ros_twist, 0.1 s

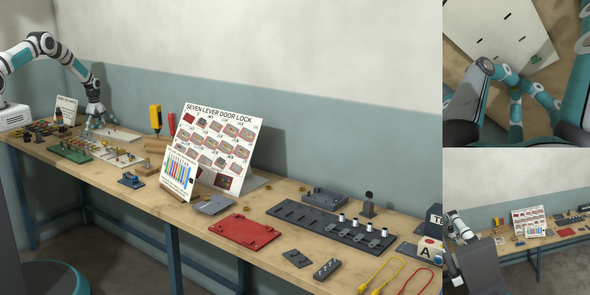R 705 147 14, 0 0 -100, 5 100 0, 0, tips 0 -7 132, 106 -35 135, 5 6 133, -6 7 133, -106 -35 135. Base. Camera -876 -1740 750, 77 53 -35, 55 -83 -5

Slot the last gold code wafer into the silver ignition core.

twist: {linear: {x: -0.006, y: -0.016, z: -0.003}, angular: {x: 0.00, y: 0.00, z: 0.46}}
gripper: {position: 0.000}
thumb: {thumb_x: 0.000, thumb_y: 0.000, thumb_z: 0.000}
index: {index_x: 0.000, index_y: 0.000, index_z: 0.000}
middle: {middle_x: 0.000, middle_y: 0.000, middle_z: 0.000}
ring: {ring_x: 0.000, ring_y: 0.000, ring_z: 0.000}
little: {little_x: 0.000, little_y: 0.000, little_z: 0.000}
cmd_vel: {linear: {x: 0.000, y: 0.000}, angular: {z: 0.00}}
